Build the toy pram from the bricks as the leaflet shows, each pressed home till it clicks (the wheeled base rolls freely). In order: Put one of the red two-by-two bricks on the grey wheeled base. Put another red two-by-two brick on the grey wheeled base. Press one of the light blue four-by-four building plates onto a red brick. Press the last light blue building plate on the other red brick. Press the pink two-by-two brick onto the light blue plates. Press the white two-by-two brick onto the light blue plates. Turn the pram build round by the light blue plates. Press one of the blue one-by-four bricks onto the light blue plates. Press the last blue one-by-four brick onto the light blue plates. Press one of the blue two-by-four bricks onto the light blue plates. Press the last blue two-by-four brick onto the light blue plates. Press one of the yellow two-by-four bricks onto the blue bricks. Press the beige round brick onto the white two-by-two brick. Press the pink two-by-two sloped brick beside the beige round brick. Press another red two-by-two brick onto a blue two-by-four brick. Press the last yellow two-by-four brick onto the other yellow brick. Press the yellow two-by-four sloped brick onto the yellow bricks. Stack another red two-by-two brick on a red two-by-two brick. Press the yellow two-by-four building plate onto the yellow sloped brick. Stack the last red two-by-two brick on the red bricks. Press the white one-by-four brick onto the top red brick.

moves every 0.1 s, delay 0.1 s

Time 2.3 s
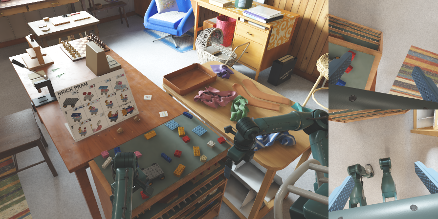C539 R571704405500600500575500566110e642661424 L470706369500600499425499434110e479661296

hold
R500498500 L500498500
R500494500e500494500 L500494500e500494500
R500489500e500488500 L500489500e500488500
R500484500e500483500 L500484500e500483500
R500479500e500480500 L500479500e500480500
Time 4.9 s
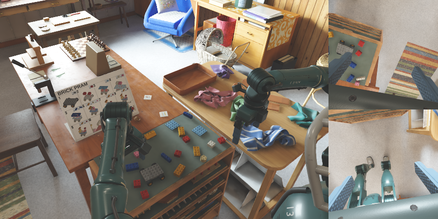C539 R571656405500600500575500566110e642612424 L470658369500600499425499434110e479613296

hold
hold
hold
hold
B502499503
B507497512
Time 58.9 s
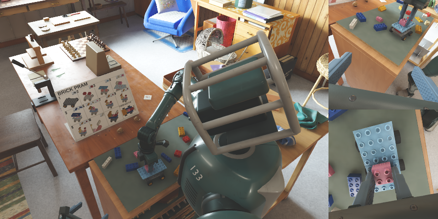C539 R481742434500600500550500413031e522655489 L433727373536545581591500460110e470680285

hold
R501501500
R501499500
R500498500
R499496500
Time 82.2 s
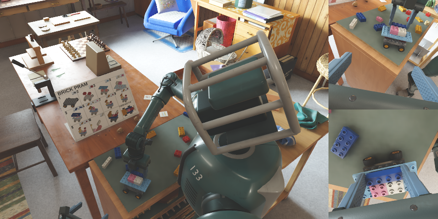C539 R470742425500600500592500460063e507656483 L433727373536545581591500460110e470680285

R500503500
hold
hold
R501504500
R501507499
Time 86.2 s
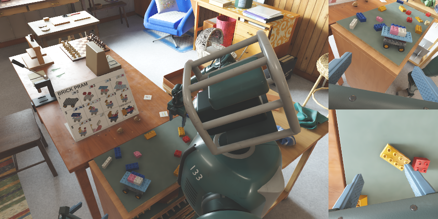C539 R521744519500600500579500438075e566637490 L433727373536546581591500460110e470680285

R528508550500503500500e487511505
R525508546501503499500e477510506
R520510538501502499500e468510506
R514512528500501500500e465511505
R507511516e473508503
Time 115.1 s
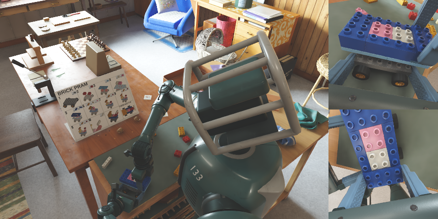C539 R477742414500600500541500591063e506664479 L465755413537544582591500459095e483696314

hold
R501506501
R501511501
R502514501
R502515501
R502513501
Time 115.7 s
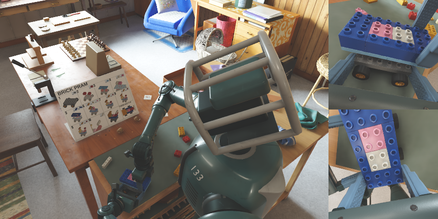C539 R477743414500600500541500591064e506665479 L465755413537544582591500459095e483696314

R502511501
R501505501
R500500501
R500499501
R500499501
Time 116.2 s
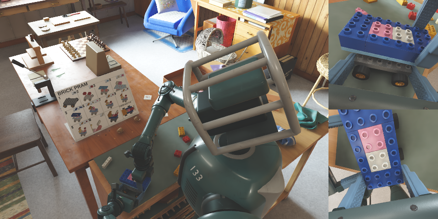C539 R477744414500600500541500591063e506665479 L465755413537544582591500459095e482696314

hold
hold
hold
hold
R500500500500500500500
hold
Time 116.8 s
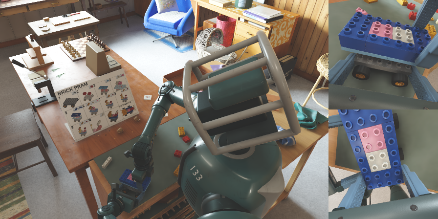C539 R477744414500600500541500591063e506665479 L465755413537544582591500459095e483696314

hold
hold
R500500500500500500512
hold
hold
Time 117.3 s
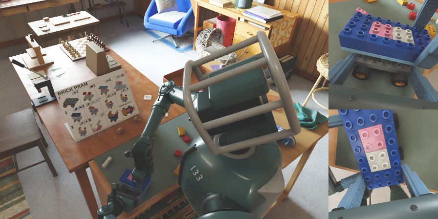C539 R477744414500600500541500591073e506665479 L465755413537544582591500459095e483696314

hold
R500498500
R500485501
R502470502
R510460509500501500500
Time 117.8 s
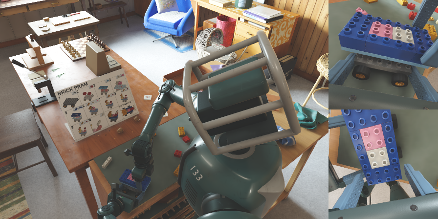C539 R478734415500600500541500591075e507662481 L465755414537544582591500459095e483696314

R518460519500502500500
R520476535500503500500
R520497549500504500500
R525514551500504499500
R531524546500504499500
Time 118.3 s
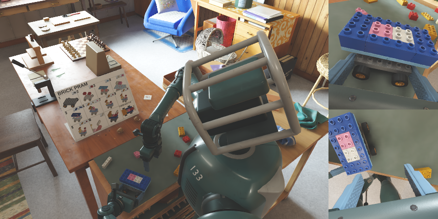C539 R490730436500600500546500589075e531650492 L465755413537544582591500459095e483696314

R539529535500504500500
R545530524500504500500
R546531513500504500500
R543530505500503500500
R535526495500502500500
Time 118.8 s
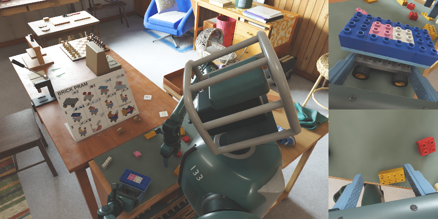C539 R512745445500600500552500585075e547643493 L465755413537544582591500459095e483696314

R525521488
R513515491
R504509497
R500504500
hold
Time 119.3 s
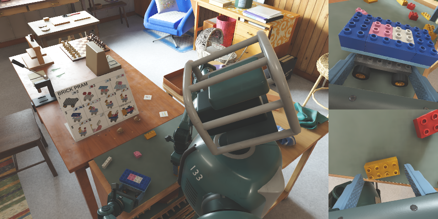C539 R519752442500600500553500585075e544647493 L465755413537544582591500459095e483696314

hold
R498506500
R496512500
R498513500
R499511500
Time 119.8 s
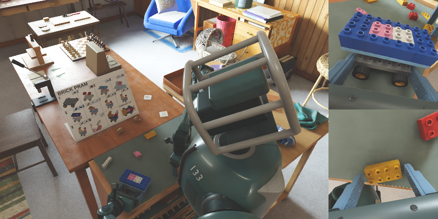C539 R518756442500600500553500585075e542650493 L465755414537544582591500459095e483696314

R500506500
hold
hold
hold
R500500500500501500479
hold
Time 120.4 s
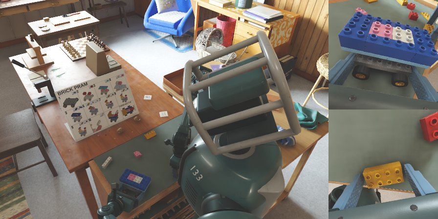C539 R518757442500600500553500585071e541651492 L465755413537544582591500459095e483696314

hold
hold
R499499501
R495491503
R488482506500499500500
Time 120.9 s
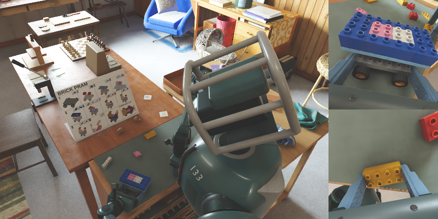C539 R517755443500600500553500585063e542650493 L465755414537544582591500459095e483696314

R476475508500498500500
R464472507500497500500
R457472501500497500500
R455474493500497500500
R458475482500496500500
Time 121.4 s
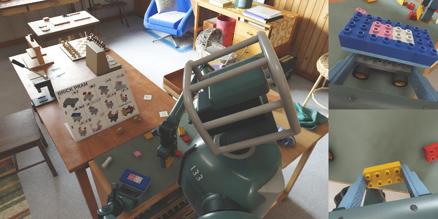C539 R498741443500600500549500587063e540648493 L465755414537544582591500459095e483696314

R462475472500496500500e461510495
R468477463500496500500e455511492
R475482457501496500500
R485493456500497500500
R488501459500498500500
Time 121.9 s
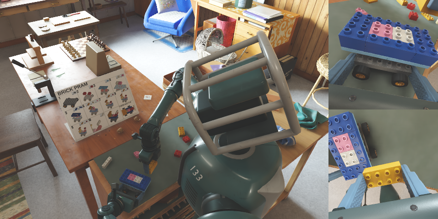C539 R483731421500600500542500591063e517655487 L465755414537544582591500459095e482696314

R486507470500498500500
R484511482
R489511492
R496509498
R500505500
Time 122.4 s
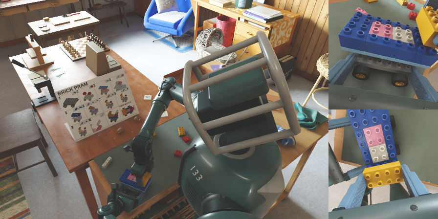C539 R477736414500600500541500591063e506661481 L465755414537544582591500459095e482696314

hold
hold
hold
R499502501
R499503501
R499504500
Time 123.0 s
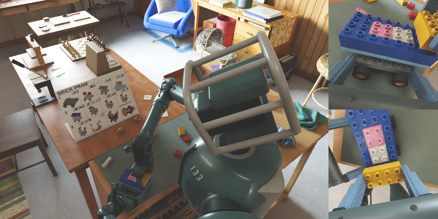C539 R477737414500600500541500591063e506661481 L465755414537544582591500459095e482696314

R500504500
hold
hold
hold
R501506501
R502511501
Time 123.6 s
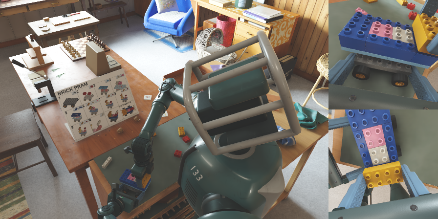C539 R477737414500600500541500591063e506662480 L465755413537544582591500459095e483696314

R502513501
R502515501
hold
hold
R501505501
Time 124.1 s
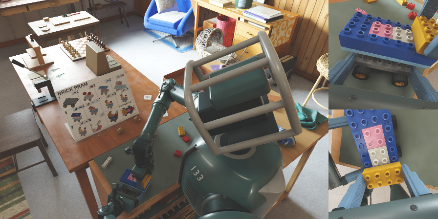C539 R478739414499600501541500591063e506663480 L465755413537544582591500459095e483696314

R500500501
R500499501
hold
hold
hold
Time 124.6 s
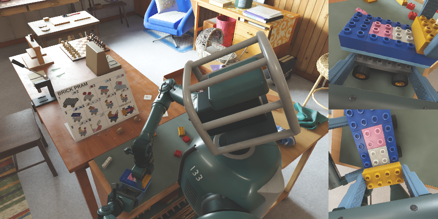C539 R477739414500600500541500591063e506663480 L465755413537544582591500459095e482697314

hold
hold
R500500500500500500500
hold
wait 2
R500500500500500500511
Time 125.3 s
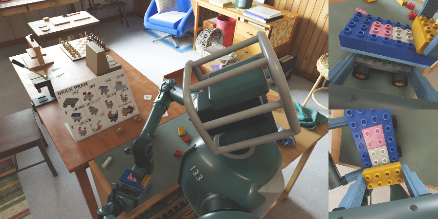C539 R477739414500600500541500591063e506662480 L465755413537544582591500459095e483696314

hold
hold
hold
R500496501
R500482501
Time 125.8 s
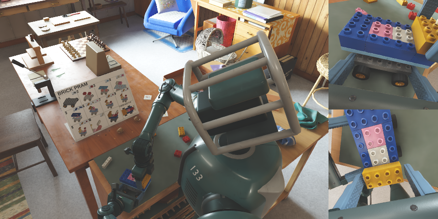C539 R478737414500600500541500591074e506662480 L465755414537544582591500459095e482696314

R502470505500501500500
R506468518500503500500
R510476532500505499500
R512497544500507499500
R514513551500508500500
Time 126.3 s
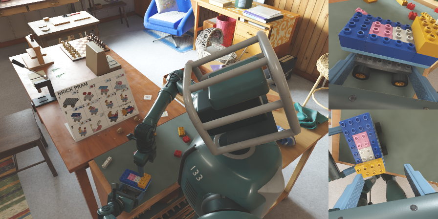C539 R481726427500600500547500588074e520653489 L465755414537544582591500459095e483696314

R521518554500508500500
R528517552500509500500
R535515548500510500500
R540513544500510500500
R545512540500510500500
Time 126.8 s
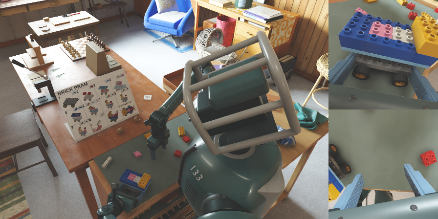C539 R500735456500600500563500577074e549641493 L465755414537544582591500459095e482696314

R549512534500509500500e544474492
R554512526500509500500e539475489
R556512518500510500500e534476488
R558512507500510499500e528480488
R557513498500509499500e523486489
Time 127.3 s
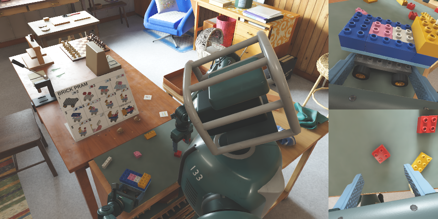C539 R527741466500600500575501566074e569628487 L465755414537544582591500459095e482696314

R554514492500507500500e520492490
R548515489500506500500
R535517488500505499500
R522517490500503499500
R509513494
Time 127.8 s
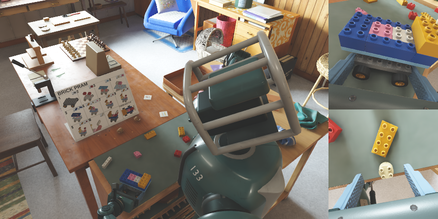C539 R549750461500600500582500558074e577629484 L465755414537544582591500459095e482696314

R502508499
R500503500
R500501500500500500500
hold
hold
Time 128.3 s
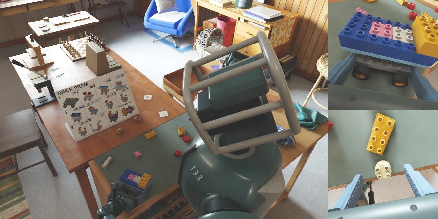C539 R550752460500600500582500558074e577631485 L465755414537544582591500459095e482696314

R500501500500500500469
R500506500
R499511500
R498512500e484510508
R499510500e478506510
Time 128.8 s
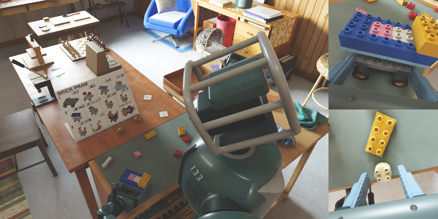C539 R550755460500600500582500558044e573634487 L465755414537544582591500459095e482697314

R500506500e485504506
hold
hold
hold
hold
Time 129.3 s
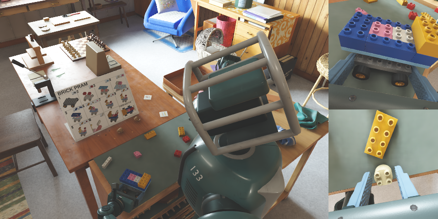C539 R550757460500600500582500558043e570635488 L465755414537544582591500459095e482697314

hold
hold
R500500500500500500479
hold
hold
hold
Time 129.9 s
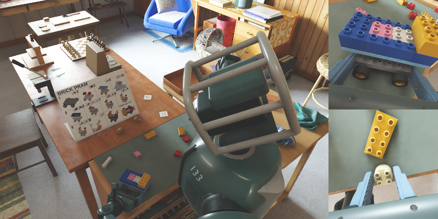C539 R550757460500600500582500558031e570635488 L465755414537544582591500459095e482697314

hold
hold
R499495500
R499482500
R495470505
R487465518500498500500
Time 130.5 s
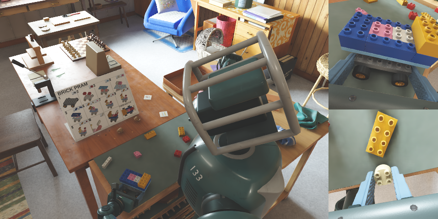C539 R549751460500600500582500558031e573628486 L465755414537544582591500459095e482697314

R474467526500495500500
R458475523500493500500e482479501
R446483513500492500500e482498506
R441488503500492500500
R441490494500491500500
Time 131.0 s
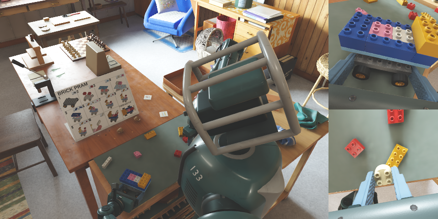C539 R529737470500600500575500566031e564620487 L465755414537544582591500459095e482697314

R443491485500491501500
R445491477500491501500
R449491469500491500500
R453491464500491500500
R457490459500491501500
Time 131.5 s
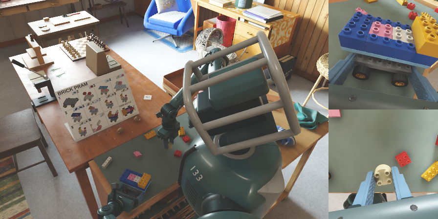C539 R500732458501600500563500578031e550638493 L465755414537544582591500459095e482697314

R462489455500491501500
R468488451500491500500
R472486449500492500500e450535490
R475484449500492500500
R474489454500493500500
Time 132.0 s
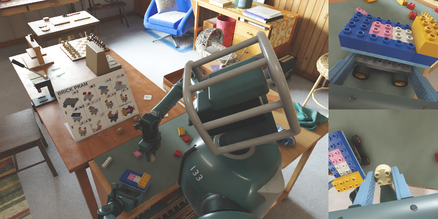C539 R480725429500600500548500588031e524658489 L465755414537544582591500459095e482697314

R469504465500494500500
R470518478500495500500
R482527489
R494528497
R499520500
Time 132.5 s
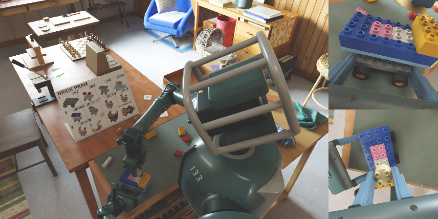C539 R469732418501600500542499591031e510669480 L465755414537544582591500459095e482697314

R500511501
hold
hold
R500500500
hold
